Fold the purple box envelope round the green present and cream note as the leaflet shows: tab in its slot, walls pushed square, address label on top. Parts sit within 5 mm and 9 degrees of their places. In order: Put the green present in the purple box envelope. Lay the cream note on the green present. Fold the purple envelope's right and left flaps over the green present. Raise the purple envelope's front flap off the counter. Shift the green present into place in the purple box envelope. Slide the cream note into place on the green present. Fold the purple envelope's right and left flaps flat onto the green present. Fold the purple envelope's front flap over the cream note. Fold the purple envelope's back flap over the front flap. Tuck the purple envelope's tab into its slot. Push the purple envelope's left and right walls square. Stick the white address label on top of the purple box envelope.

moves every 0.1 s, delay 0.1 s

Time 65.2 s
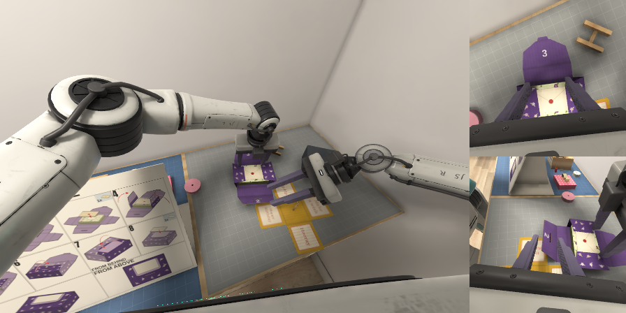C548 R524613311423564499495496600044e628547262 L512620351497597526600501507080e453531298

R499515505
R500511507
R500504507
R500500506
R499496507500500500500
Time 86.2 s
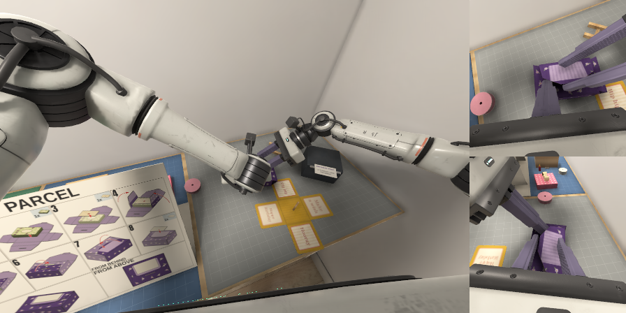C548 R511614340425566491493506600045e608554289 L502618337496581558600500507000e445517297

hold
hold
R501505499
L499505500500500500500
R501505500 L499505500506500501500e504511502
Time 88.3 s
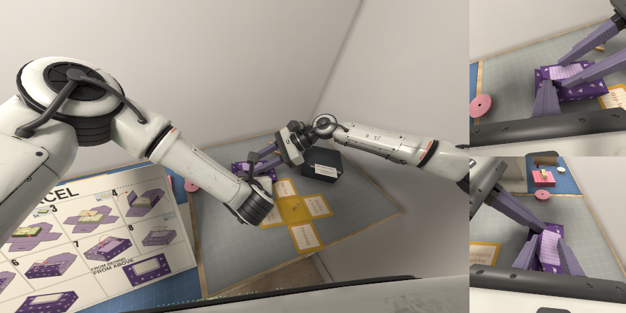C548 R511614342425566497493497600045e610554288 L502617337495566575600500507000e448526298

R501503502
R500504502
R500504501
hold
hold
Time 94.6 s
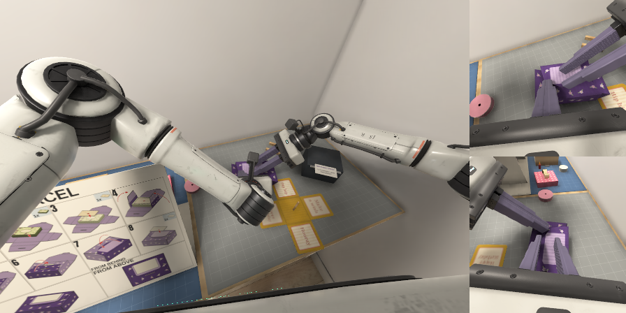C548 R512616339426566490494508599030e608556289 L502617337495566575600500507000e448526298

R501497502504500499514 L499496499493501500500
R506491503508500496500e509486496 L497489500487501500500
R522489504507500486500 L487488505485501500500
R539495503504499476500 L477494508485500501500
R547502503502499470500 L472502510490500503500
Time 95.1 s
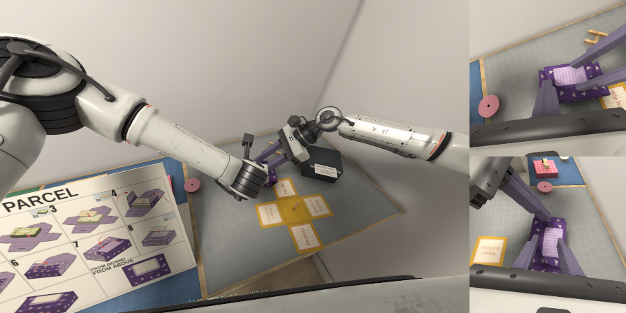C548 R519613340436577497494500600044e611550288 L498613338495578562600501506000e440521298

R548508503501500468500 L474510509496500504500
R541514503501500469500 L482518507499500504500
R530520502501500470500 L491524506500500503500
R516526501502500475500 L498522504500500500500e506511502
R503527500502500482500 L503516502e505510502
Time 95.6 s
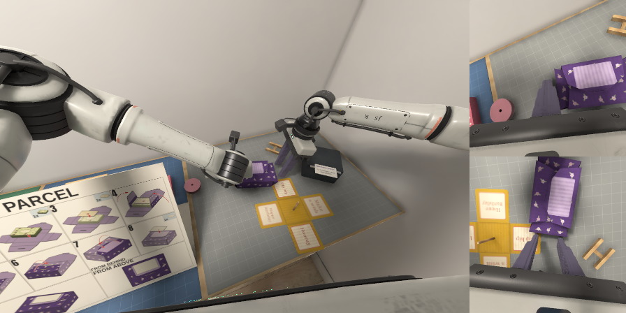C548 R539619342483598498494501600044e606540294 L489621341491582557600508506000e433524298

R493519499500500490500 L507508501501500497500e502507501
R487510499 L510504500501500496500
R486504498e490500506 L511502500500500496500
R486501499 L512500500500500496500
R490501500 L508501501
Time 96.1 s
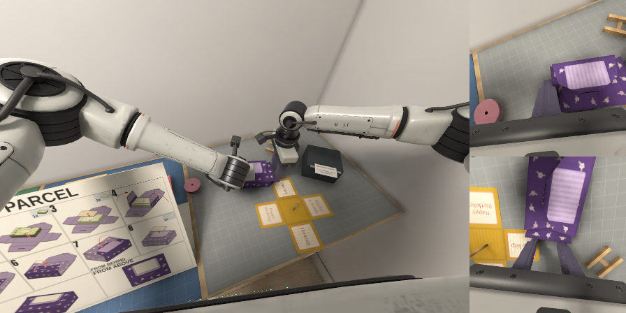C548 R536627341500600500495500600044e596541301 L492625342495582557600502506000e434527299

R495501500 L504501501
L502500500
R500500500500500501540
R503499500500500503540 L496498500
R506498500500500505540 L492496500500500501500
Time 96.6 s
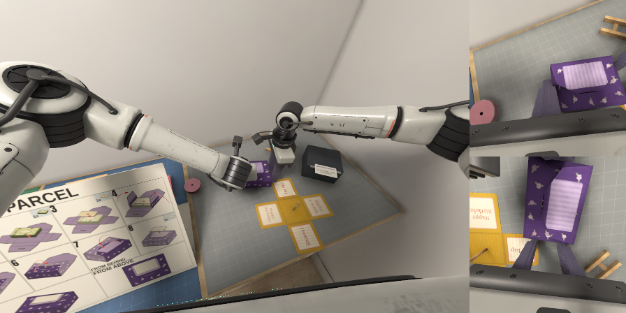C548 R533627341499600499494500600044e594541302 L494625342497582557600500506000e435528299

R505498500500500504540 L494496500
R502499500500500501540
R500500500500500500536 L499500500
hold
hold
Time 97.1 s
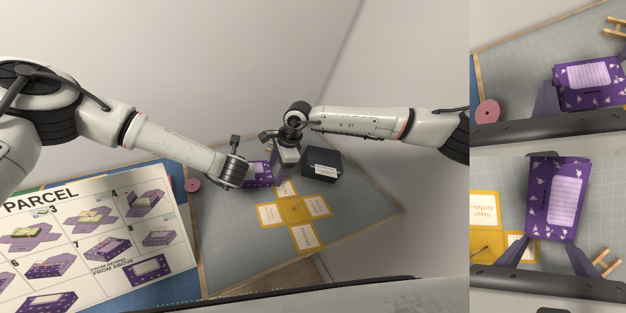C548 R535626341495600500494500600084e598541299 L492624342496582557600501506000e433526299

hold
hold
hold
hold
R498500500500500501500 L500498499
R488499499499500510500 L498489497500500501500
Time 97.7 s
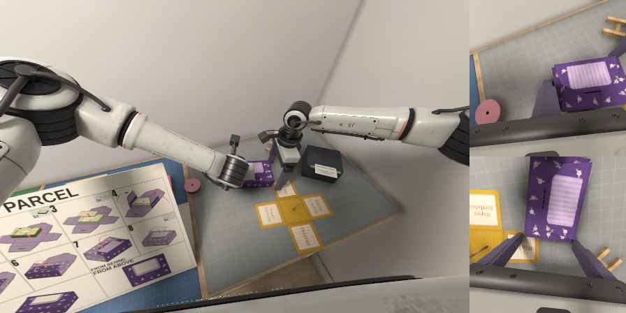C548 R535627341495600500494500600116e598541299 L492624342496582557600501506000e433526299

R478498498499500518500 L496478495500500502500
R474498498499500521500 L497473491500500502500
R474498499499500520480 L497474488
R484499500499500512500 L498484492
R495499500500500504500
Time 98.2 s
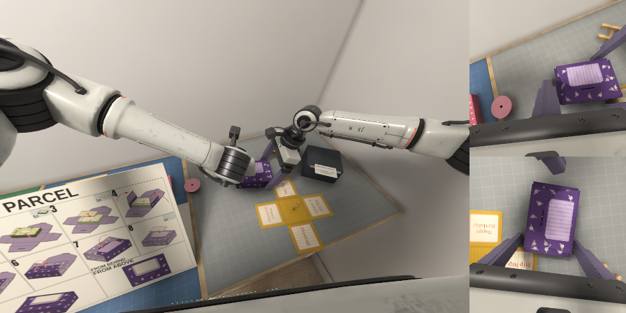C548 R524626341466594498494500600116e603547295 L491613338494582557600503506000e431519297

R499500500
hold
hold
R500500500500500500515
hold
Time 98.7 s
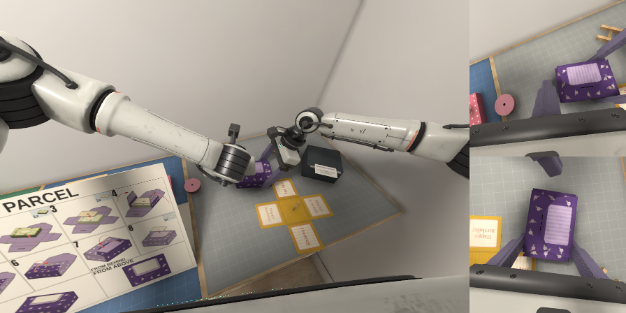C548 R522625341463593498494500600097e604547295 L491612337494582557600503506000e430518297

hold
hold
R500498500
R501489500500500502500
R503478500500500504500
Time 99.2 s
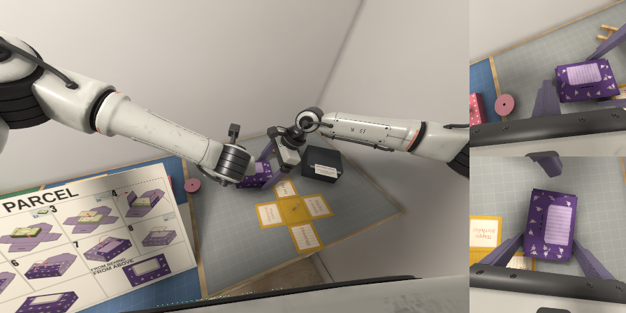C548 R522625341462593498494500600112e604547295 L491612337494582557600503506000e430518297

R507472500499500506500
R508472501499500508500
R505483501
R502495500
hold
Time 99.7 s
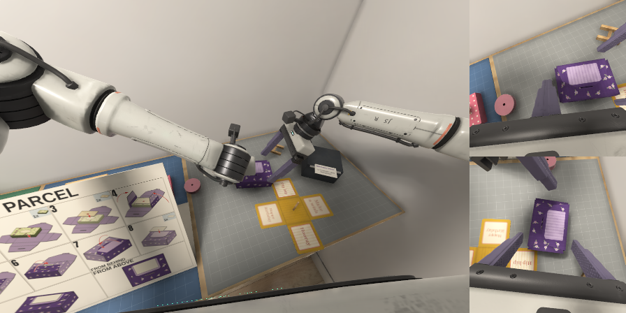C548 R525613341453588497494500600112e610544290 L491612337494582557600503506000e430518297

hold
hold
hold
R500500499
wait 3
R517503501500500504460 L500506502500500498500e500501500
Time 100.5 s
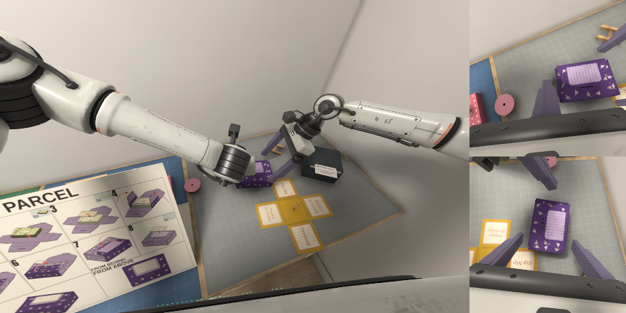C548 R525613341454589497494500600112e610544290 L491612337494582557600503506000e430518297

R532508502499499508460 L500512504500500497500
R528517502499500509460 L502515505500499498500
R513523501500500507500 L503516505
R501521500500500504460 L503512503
R495513500500500501460 L505507502
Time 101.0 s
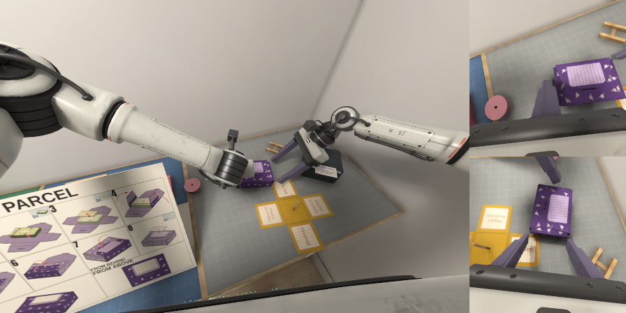C548 R536621341443582496494500600077e615549283 L491619339496582557600500507000e431522298

R491506500500500500472e496499505 L507503501
R491502500 L508501500
R491500500 L508500501
R492500499 L507499501
L507500500500501499500
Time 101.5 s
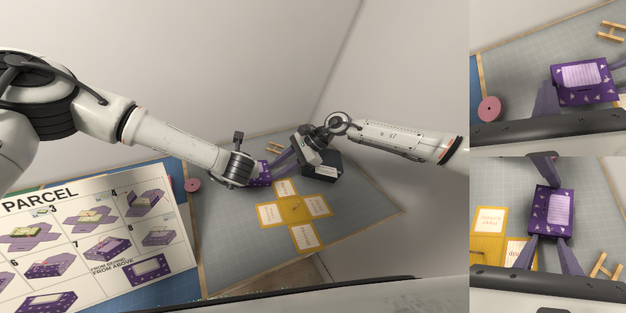C548 R532623341443582496494500600044e614550285 L494620340495582557600501507000e434524298

hold
hold
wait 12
R496499499 L504500499
R499499499 L502500499
R501499500 L499500499
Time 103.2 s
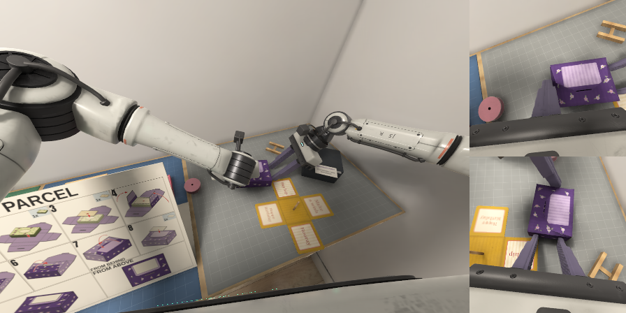C548 R532623341443582496494500600044e614549285 L494620340494582557600502508000e435524298

R503499500 L497499499
R506499500 L494499499
R507499500 L492499500
R505500500
L498500500
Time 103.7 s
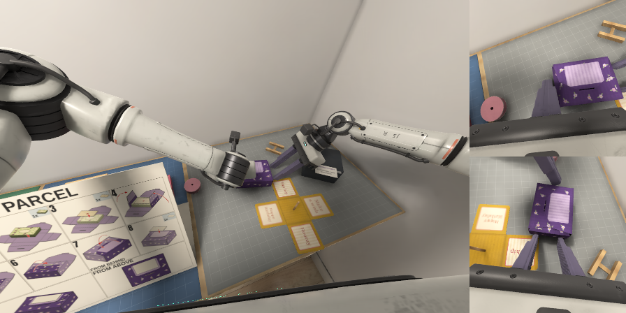C548 R534622341442582496494500600044e615549284 L492619340496582557600500506000e431524298

hold
hold
R500487502499502499482 L499496499
R499475503497504499500 L499493499
R497475504491511498500 L500491499e500492499
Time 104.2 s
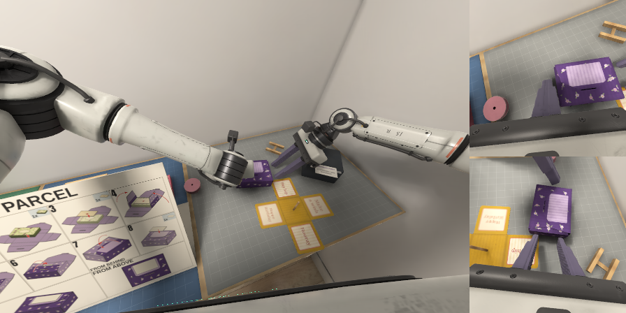C548 R535619342443582496496501600044e615548284 L491618340496582557600500506000e431523298

R495482504485519498500 L500492500e500492499
R494486505482523498500 L500492500e499492498
R493487505482523499500 L499492499
R491486505482523502500 L499491499
R489486506482523503500 L500491499
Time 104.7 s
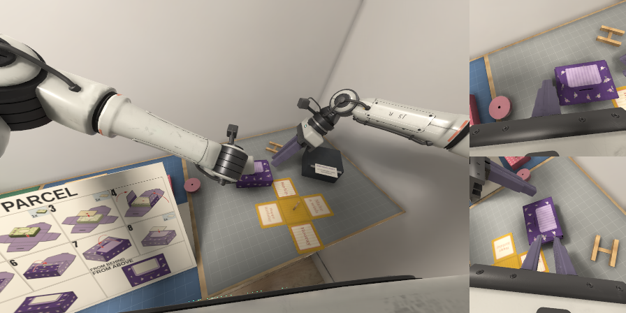C548 R531609344443582493532530590026e613544287 L491613339496582557600500506000e430519297

R488486507483523505500 L500492499
R487487507483523506500 L500492499
R487488507484523508500 L500491499
R486488509485523509500 L500491499
R486488509485523510500e505501494 L501492499
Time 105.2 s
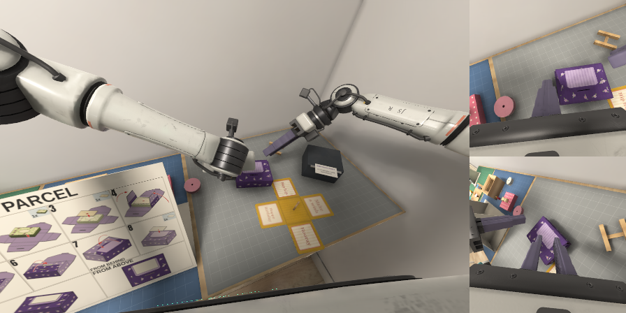C548 R524602348431572496559560554026e612544288 L491609339496582557600500506000e429516296

R486488510486523512500e506502493 L501492499
R486490511488523513500e508502491 L501492499
R485490511489524514500e509505489 L500492498
R485489512490524515500e509508488 L500492498
R485490512492523516500e508508489 L500492499
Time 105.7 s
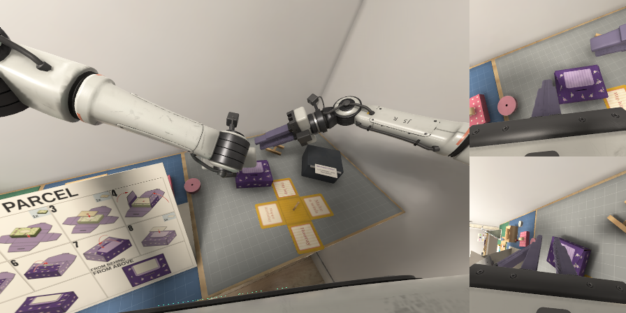C548 R516596354417554514556583509026e615546285 L492605338496582557600500506000e428514295

R486492513493523517500 L501492499
R488494512495521516500 L501492499
R494497508497513510500 L500495499
R498499503
hold
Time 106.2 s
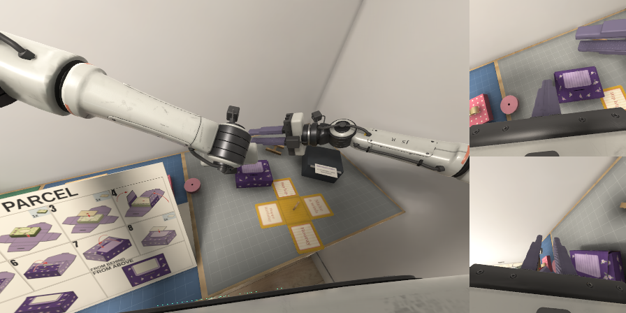C548 R511592359415536538532593484026e618550280 L492601337496582557600500506000e428511295

hold
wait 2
B499500497
B496500486
B491500472
R502499499501501500500 L502499499 B487500458
